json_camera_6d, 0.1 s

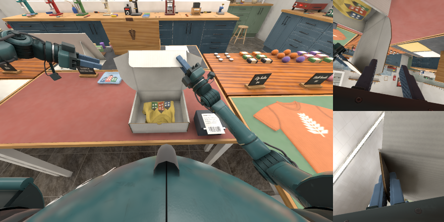R 54 -219 475, -59 -80 12, -4 17 98, 7. L -302 -207 485, 74 -1 67, -51 -65 56, 43. Base. Head 0 49. Camera 502, 0 -66 -75
{"right": {"position": [0.054, -0.219, 0.475], "rotation": [0.807, -0.575, 0.132, -0.037, 0.174, 0.984], "gripper": 0.007}, "left": {"position": [-0.302, -0.207, 0.485], "rotation": [-0.431, 0.759, 0.488, -0.512, -0.651, 0.560], "gripper": 0.043}, "base": [0.000, 0.000, 0.000], "head": [0.000, 0.851]}

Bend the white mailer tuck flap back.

{"right": {"position": [0.054, -0.219, 0.476], "rotation": [0.807, -0.575, 0.132, -0.037, 0.174, 0.984], "gripper": 0.008}, "left": {"position": [-0.302, -0.207, 0.486], "rotation": [-0.431, 0.759, 0.488, -0.512, -0.651, 0.560], "gripper": 0.043}, "base": [0.000, 0.000, 0.000], "head": [0.000, 0.851]}
